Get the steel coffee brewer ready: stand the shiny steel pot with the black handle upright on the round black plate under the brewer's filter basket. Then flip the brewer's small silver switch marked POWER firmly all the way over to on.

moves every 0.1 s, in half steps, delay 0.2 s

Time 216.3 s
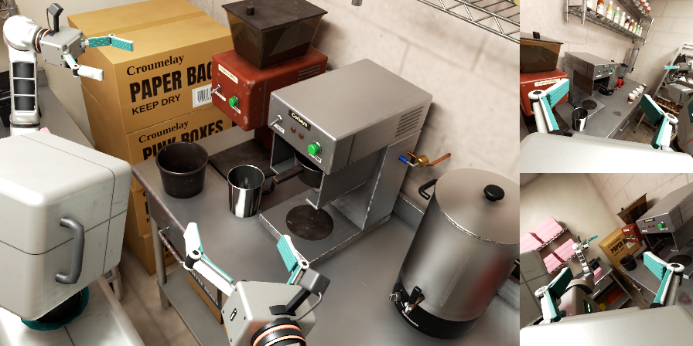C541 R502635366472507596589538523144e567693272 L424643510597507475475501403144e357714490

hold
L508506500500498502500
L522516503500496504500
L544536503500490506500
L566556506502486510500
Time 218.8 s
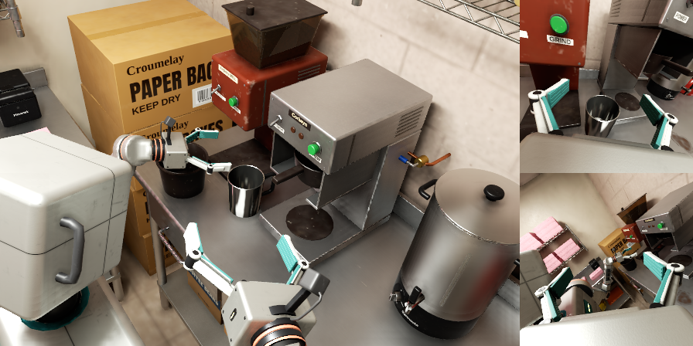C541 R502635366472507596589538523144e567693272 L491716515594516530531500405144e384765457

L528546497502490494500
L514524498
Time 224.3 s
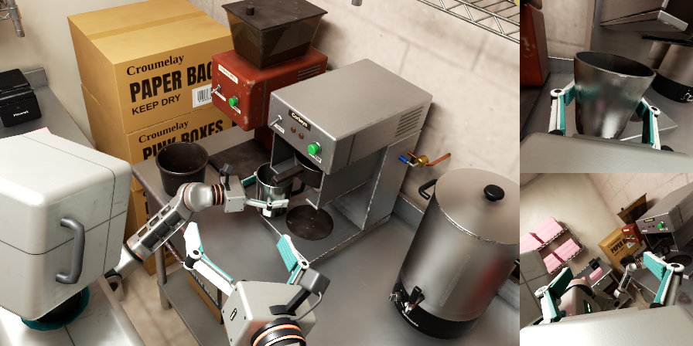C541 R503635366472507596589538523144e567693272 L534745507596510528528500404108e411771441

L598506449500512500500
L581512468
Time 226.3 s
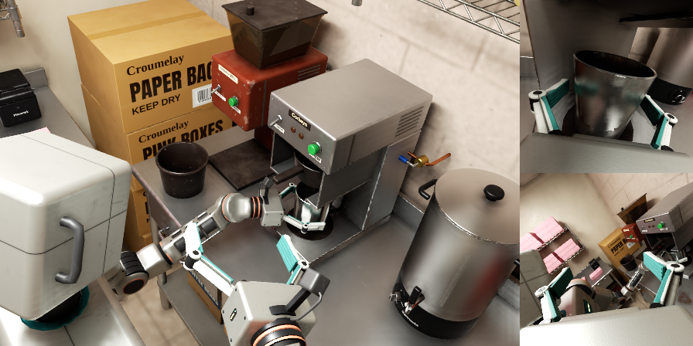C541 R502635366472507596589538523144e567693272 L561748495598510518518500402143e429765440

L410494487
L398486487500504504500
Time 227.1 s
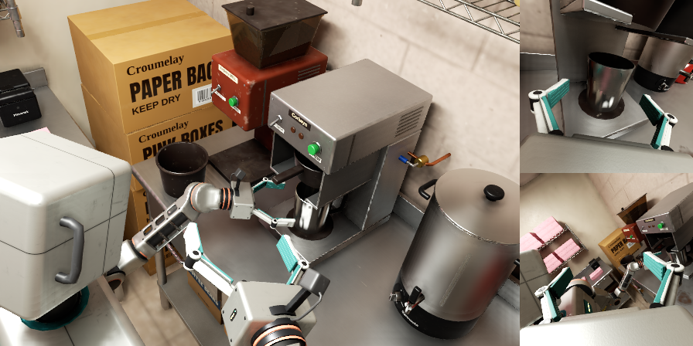C541 R502635366472507596589538524144e567693272 L538742493597519513513500401143e411769446

L422384488497510536500e457374663
L424382484497506532500e462362651
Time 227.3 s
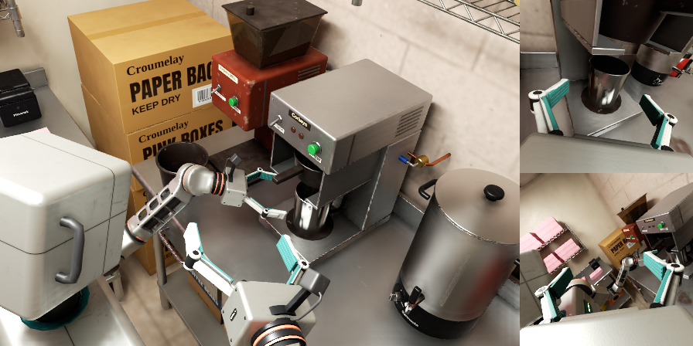C541 R502635366472507596589538524144e567693272 L532734493595530508508500400143e408764457

L428382482497502530500
L435380476497500526500e483358610
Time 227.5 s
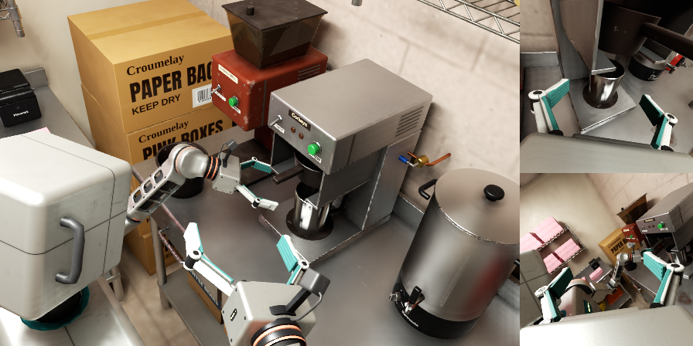C541 R502635366472507596589538524144e567693272 L526725492592539505506500400143e405755469

L439376474497496522500e493356592
L443374472499494520500
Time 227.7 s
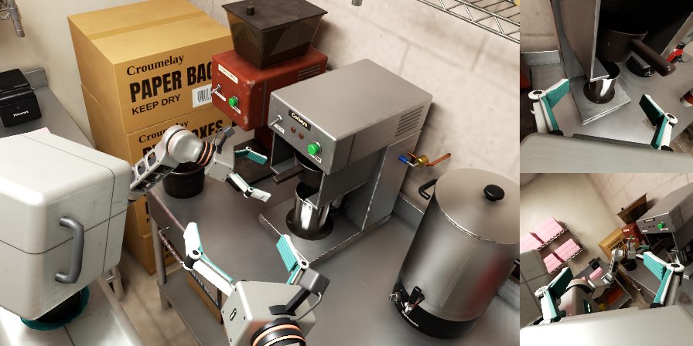C541 R502635366472507596589538524144e567693272 L520716490589546504505499400143e402744480

L447374472499492518500
L453378473500490516500
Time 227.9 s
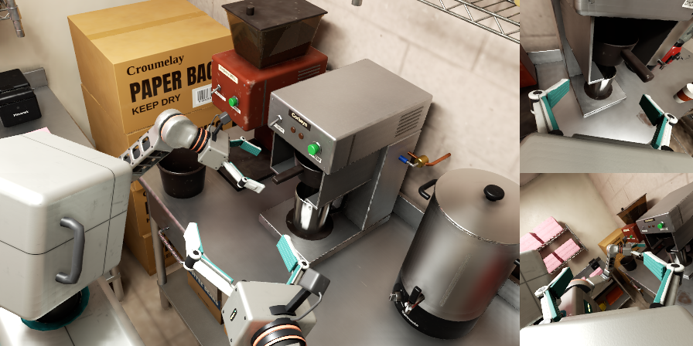C541 R503635366472507596589538523144e567693272 L515706488585552504506499400143e401733488

L457386473500490512500e511368538
L465406479500490508500e507390526
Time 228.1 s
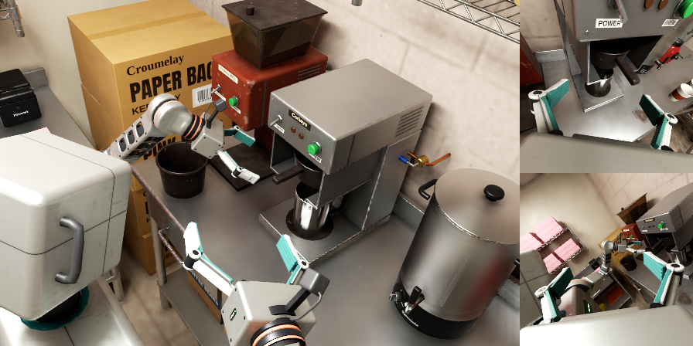C541 R502635366472507596589538523144e567693272 L510696486582556506508499400143e402722494

L472430483500494506500e499416518
L484458492e504452508
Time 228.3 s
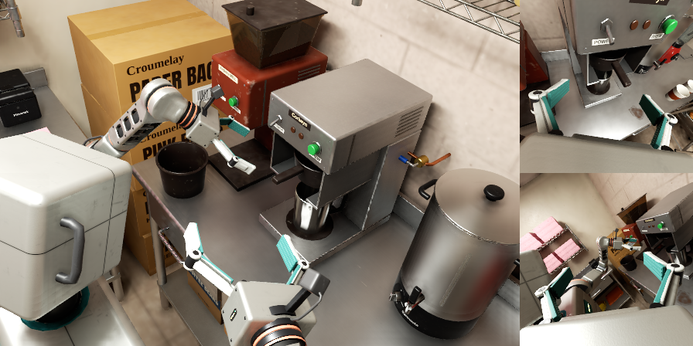C541 R503635366472507596589538523144e567693272 L507686483580559509511499401143e403711497

hold
hold
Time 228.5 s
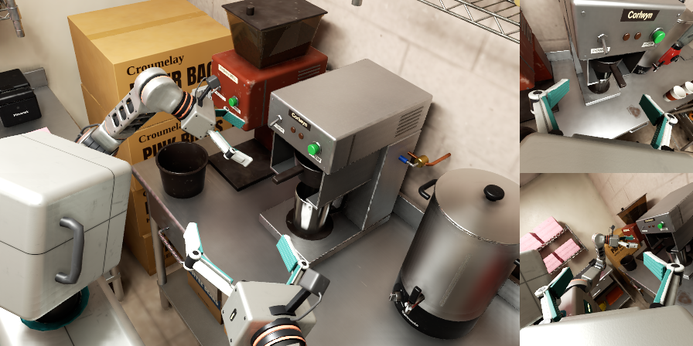C541 R502635366472507596589538524144e567693272 L504680482579561511514500401143e403703499

L500498500500500500500
hold
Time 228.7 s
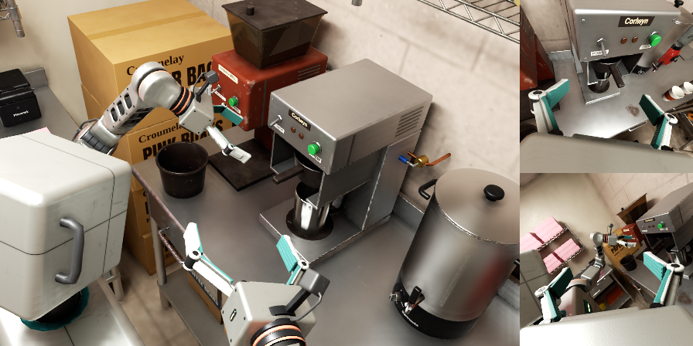C541 R502635366472507596589538523144e567693272 L504677481578562511514500401143e403701499

hold
L514500504500500500460
L526500509500500500460
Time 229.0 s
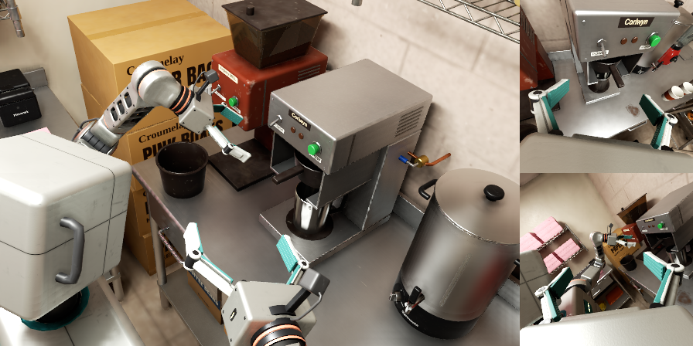C541 R502635366472507596589538523144e567693272 L503677481578562511514500401143e404700499

L538498513500500500460
L542498515
